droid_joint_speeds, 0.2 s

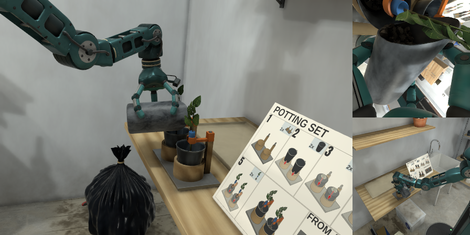R joints -8 45 59 -4 -97 135, 573 -17 1049, -29 -56 -78, -55 -57 61, 102, tips 0 -74 150, 46 27 153, -44 25 153. Torso joints 827. Base. Camera -69 -717 1367, 68 66 -32, 71 -70 7

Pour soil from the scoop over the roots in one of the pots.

[-0.02, 0.23, -0.45, -0.04, 0.19, 0.56, 0.41, 0.000, 0.000, 0.000, 0.000, 0.000, 0.000, 0.000, 0.000, 0.000, 0.000, 0.000, 0.000, 0.00]
